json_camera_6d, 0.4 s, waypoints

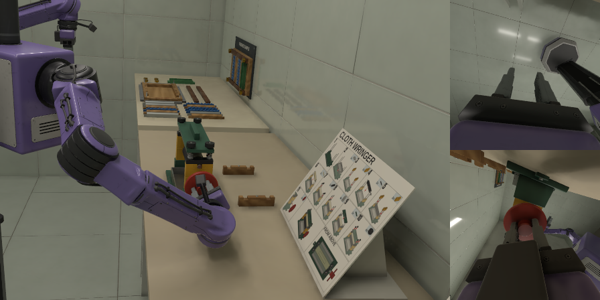R -60 107 1258, -19 -32 93, -89 46 -2, 31. L -581 -324 1751, -8 94 32, 23 33 -91, 43. Base. Camera 605, 8 -94 -32
{"right": {"position": [-0.060, 0.107, 1.258], "rotation": [0.419, 0.826, 0.376, -0.888, 0.460, -0.022], "gripper": 0.031}, "left": {"position": [-0.581, -0.324, 1.751], "rotation": [0.970, -0.002, 0.245, 0.232, 0.331, -0.915], "gripper": 0.043}, "base": [0.000, 0.000, 0.000]}

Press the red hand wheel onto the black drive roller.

{"right": {"position": [-0.062, 0.103, 1.267], "rotation": [0.419, 0.826, 0.377, -0.888, 0.460, -0.021], "gripper": 0.000}, "left": {"position": [-0.581, -0.324, 1.751], "rotation": [0.970, -0.003, 0.245, 0.232, 0.331, -0.915], "gripper": 0.043}, "base": [0.000, 0.000, 0.000]}
